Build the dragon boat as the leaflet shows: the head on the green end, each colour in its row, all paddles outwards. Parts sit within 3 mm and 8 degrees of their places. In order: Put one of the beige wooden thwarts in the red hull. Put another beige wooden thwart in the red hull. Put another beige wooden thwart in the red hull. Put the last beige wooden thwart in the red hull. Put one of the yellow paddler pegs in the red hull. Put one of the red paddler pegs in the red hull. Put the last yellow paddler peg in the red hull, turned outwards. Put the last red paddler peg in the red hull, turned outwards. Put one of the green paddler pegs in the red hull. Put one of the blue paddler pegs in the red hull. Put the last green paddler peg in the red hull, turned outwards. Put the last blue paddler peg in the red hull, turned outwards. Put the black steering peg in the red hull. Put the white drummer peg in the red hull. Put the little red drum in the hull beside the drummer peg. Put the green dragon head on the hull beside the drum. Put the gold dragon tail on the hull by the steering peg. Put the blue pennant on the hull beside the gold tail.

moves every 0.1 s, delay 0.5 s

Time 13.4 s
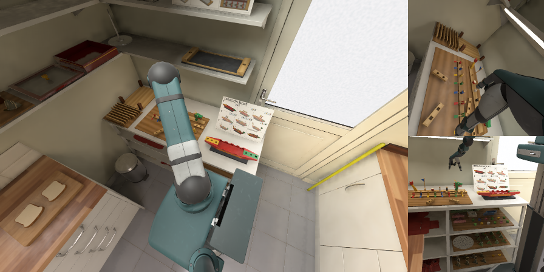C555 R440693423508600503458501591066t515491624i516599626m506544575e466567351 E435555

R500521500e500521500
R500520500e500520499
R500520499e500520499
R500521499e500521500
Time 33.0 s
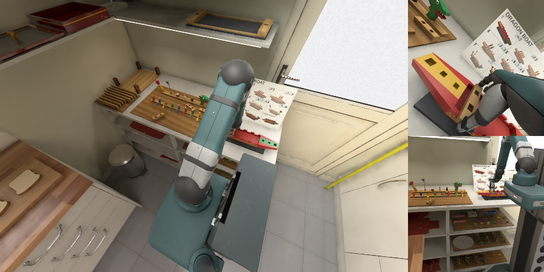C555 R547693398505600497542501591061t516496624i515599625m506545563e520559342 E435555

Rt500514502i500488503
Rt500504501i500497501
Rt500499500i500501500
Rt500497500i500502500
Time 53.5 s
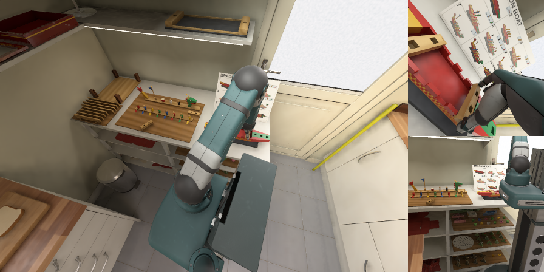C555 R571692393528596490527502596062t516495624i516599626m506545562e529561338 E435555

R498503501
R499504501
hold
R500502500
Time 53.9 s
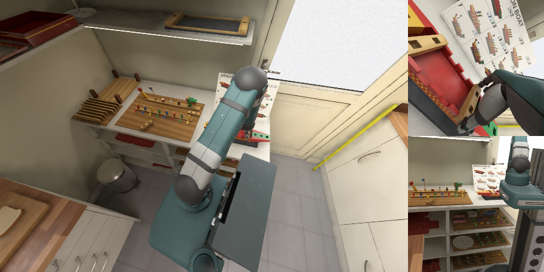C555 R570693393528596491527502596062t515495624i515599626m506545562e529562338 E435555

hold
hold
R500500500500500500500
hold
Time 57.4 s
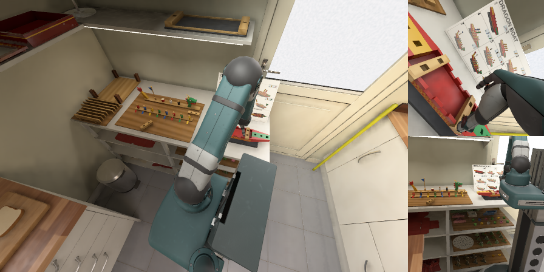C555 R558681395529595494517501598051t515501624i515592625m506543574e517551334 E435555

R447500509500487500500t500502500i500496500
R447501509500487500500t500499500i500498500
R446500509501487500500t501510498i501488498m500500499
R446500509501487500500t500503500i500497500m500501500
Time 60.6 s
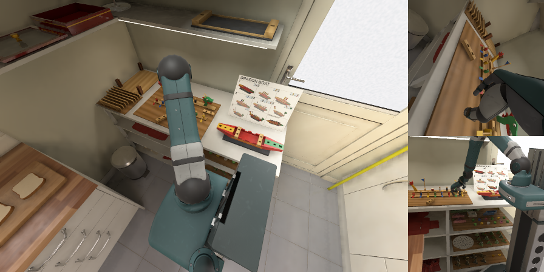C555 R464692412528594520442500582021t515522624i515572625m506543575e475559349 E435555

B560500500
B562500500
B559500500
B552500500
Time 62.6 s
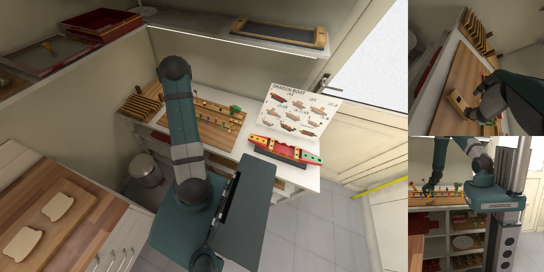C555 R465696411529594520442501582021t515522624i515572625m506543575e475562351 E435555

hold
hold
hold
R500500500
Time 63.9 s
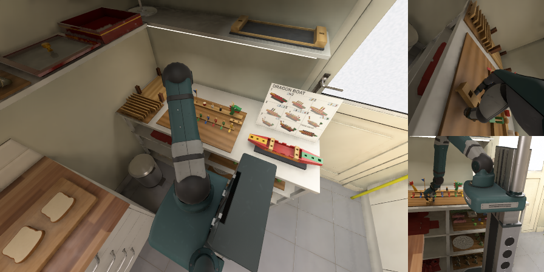C555 R467704412529594519443501582018t515524624i515570625m506543575e475568355 E435555

Rt500502499i500497499m500500499
R500499500t501506498i501493498m500500497
R500495500t501509497i501490497
R500489500m500500497
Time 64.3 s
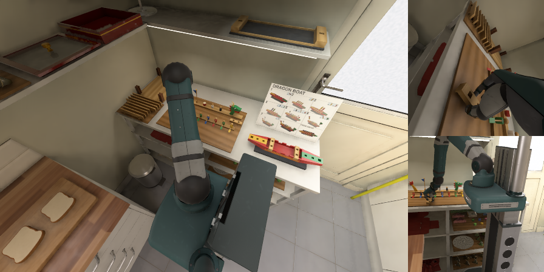C555 R467703412529594519443501582011t515529624i515566626m506543575e475568355 E435555

R500484500501500500500t500509498m500500497
R497481502m500500497
R486481507500498500500m500500497
R474482514499495500500m500500497
R465484520500494500500
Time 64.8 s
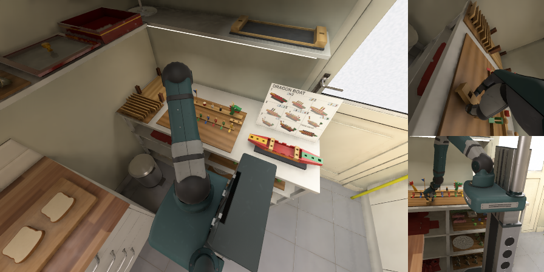C555 R467702412529594519443501582009t516530624i516564625m506544572e476566354 E435555

R459487523500493500500t501509498m500500497
R456489523500493500500
R455490523500494501500m500500497
R455490523500494501500
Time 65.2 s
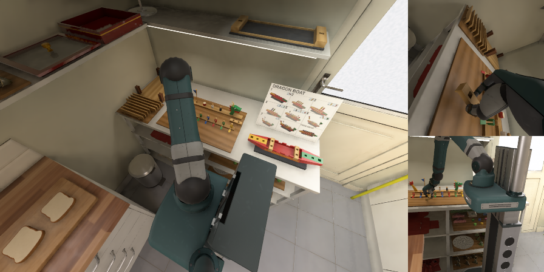C555 R463694414528594520441500581009t515530624i515564625m507544568e473561350 E435555

R455490523500494500500
R457491522501494500500m500501499
R461492520501495501500
R467492516500497501500
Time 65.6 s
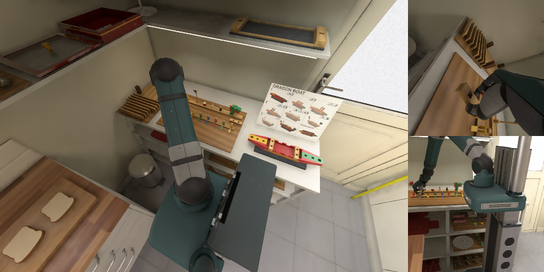C555 R446688424526594523433501574009t515530624i515564625m507544565e467563349 E435555

R474494512500497501500
R482496508
R490498505
R495498503
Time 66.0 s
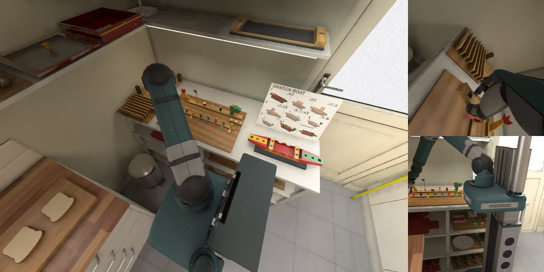C555 R427685434524594525427501568010t515530624i515564625m507544563e460568351 E435555

hold
R499500499
hold
hold
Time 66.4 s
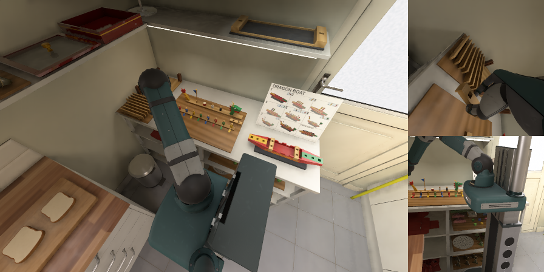C555 R418682440523594526425500566010t515530624i515564625m507545563e457571351 E435555

hold
B498500500
B493500500
B484500500
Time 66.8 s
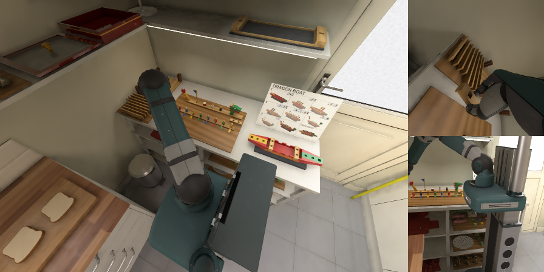C555 R417682440522594526425500566010t515530624i515564625m507545563e456571351 E435555

B475500500
B467500501
B460500501
B453500501
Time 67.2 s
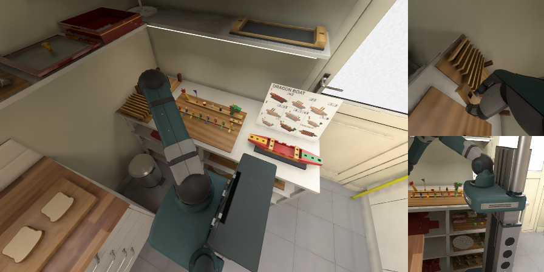C555 R417682440522594526425500566010t515530624i515564625m507545563e457571351 E435555

B447500501
B442500501
B438500501
B434500501
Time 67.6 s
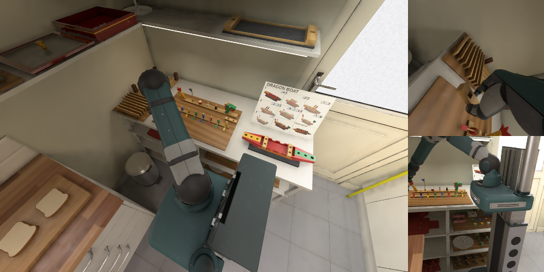C555 R417682440522594526425500566010t515530624i515564625m507545563e457571351 E435555

B431500501
B430500501
B430500501
B431500502
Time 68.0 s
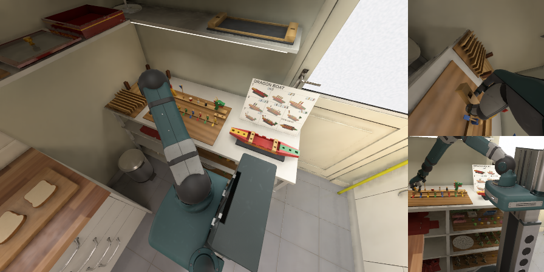C555 R417682440522594526425500566010t515530624i515564625m507545563e457571351 E435555

B432500502
B435500501
B439500501
B444500501
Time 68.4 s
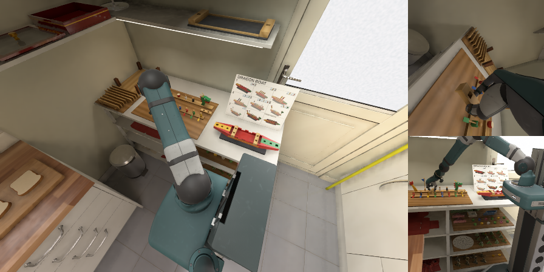C555 R417682440522594526425500566010t515530624i515564625m507545563e456571351 E435555

B450500501
B456500501
B463500501
B471500500
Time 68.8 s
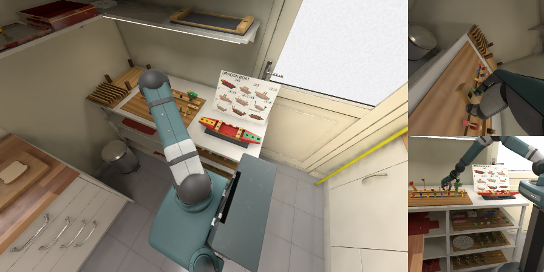C555 R417682440522594526425500566010t515530624i515564625m507545563e456571351 E435555

B478500500
B487500500
hold
hold
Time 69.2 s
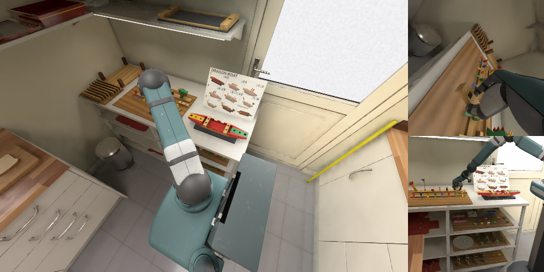C555 R417682440522594526424499566010t515530624i515564625m507545563e456571352 E435555

hold
hold
R501500500
R499507501
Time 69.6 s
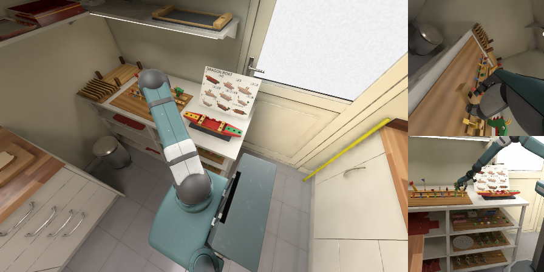C555 R417682440522594526424499566010t515530624i515564625m507545563e456571352 E435555

R497516503
R496527505499500500500
R495534507
R496534505
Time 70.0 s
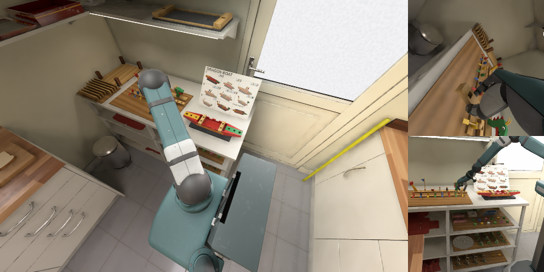C555 R417682440522594526425500566010t515530624i515564625m507545563e456571351 E435555

R498528502
R499518501
R499511500
hold
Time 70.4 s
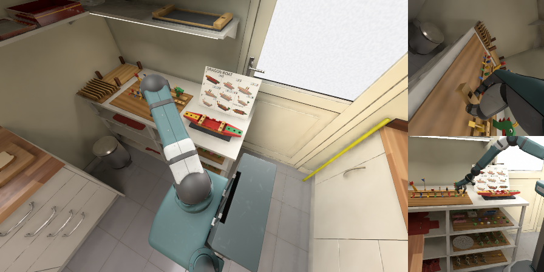C555 R415693442522594525425501566010t515530624i515564625m507545563e454580355 E435555

R500501500
hold
hold
hold
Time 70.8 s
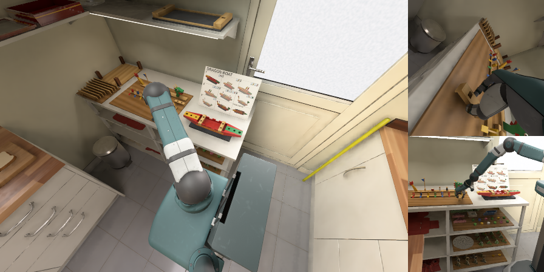C555 R415702443522594525425500566010t515530624i515564625m507545563e453588358 E435555

R500500500
R501501499
R501502499500501501500
R500502500
R500502500
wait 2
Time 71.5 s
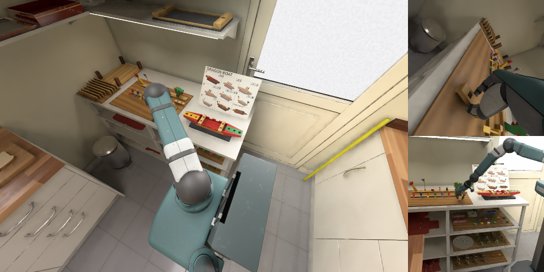C555 R415702443522594525425500566010t515530624i515564625m507545563e453588358 E435555

hold
Rt500505499i500496499
Rt501500500i500499500
Rt500498500i500502500
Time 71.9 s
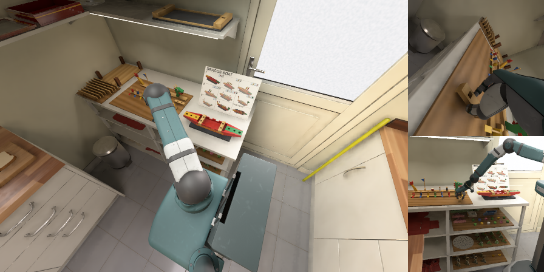C555 R415703443522594525425500566010t515530624i515564625m507545563e453589358 E435555

Rt500497500i500503500
hold
Rt500498500
Rt500497500m500499505
Ri500501500m500498507
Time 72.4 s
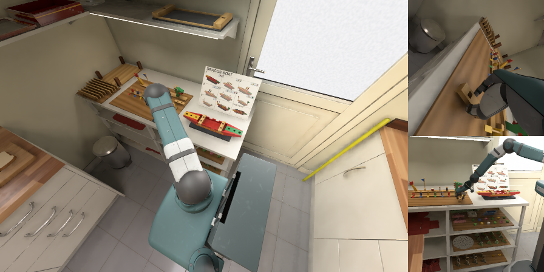C555 R415703443522594525425500566012t515529624i515566625m507545563e453589358 E435555

R499496499m500498507
R497489497500499500500i500501500m500500505
R498481494m500501504
R502474491499501500500m499501503
R504477492
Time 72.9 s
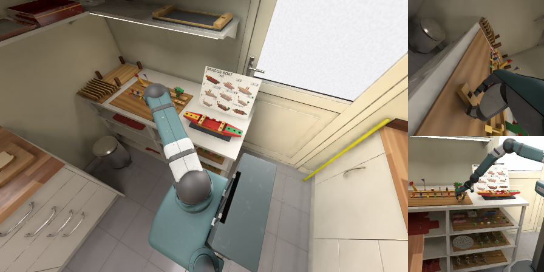C555 R415703443522594525425500566016t515525624i515568625m507544565e453589358 E435555

R503489496m500500502
hold
hold
hold
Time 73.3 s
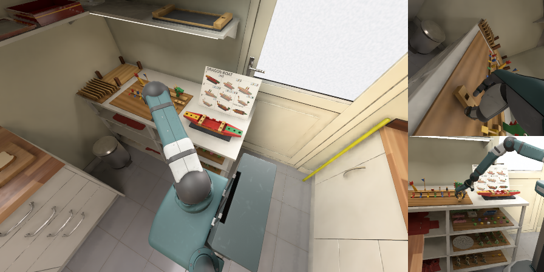C555 R414697441521594525425500566017t515524624i515569625m507543572e454581355 E435555

R516486493499505502500t500487500i500513500
R533474485498509504500t500475500i500525500
R543475481498512505500t500472500i500528500
R547483480497513505500t500480500
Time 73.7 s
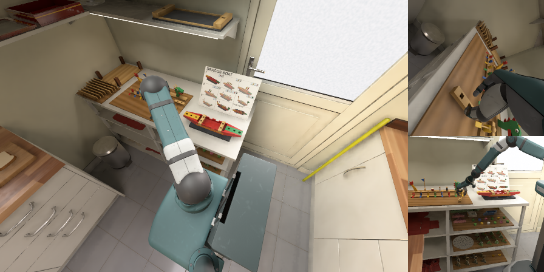C555 R415693439521595524425500566017t515524624i515569625m506543574e454579354 E435555

R548491480497514505500t500488499i500510499
R550495480497515505500
R552498479497516505500
R552500479497516505500
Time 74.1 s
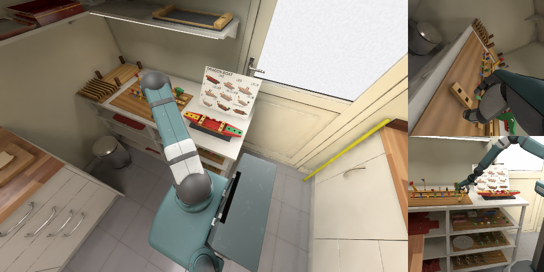C555 R424686435520596521432498573044t515507625i515588626m507543574e460568351 E435555

R551500479497516505500
R551500479498517505500
R552500479498517505500
R552500479498518505500
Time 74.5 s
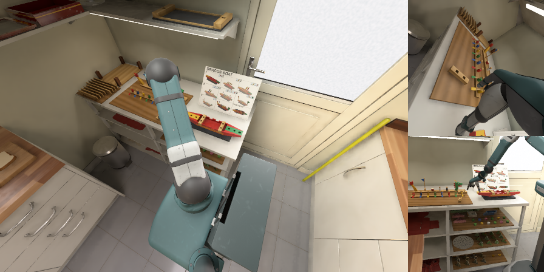C555 R444682425515598514449496586068t515491624i515603625m507543575e470558347 E435555

R552500479498518506500
R552500479499519505500
R553500479499519505500
R553500479499520505500
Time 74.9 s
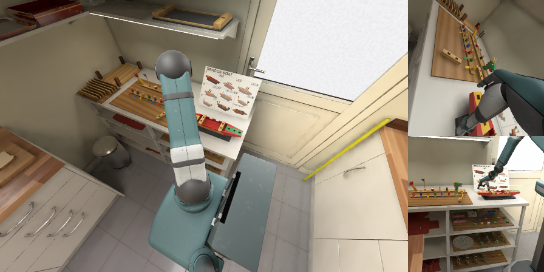C555 R466683416509599507472495596068t515490624i515603625m507543575e480553344 E435555

R552500478500520505500
R552500478500520505500
R552500478501521505500
R553500478501521505500
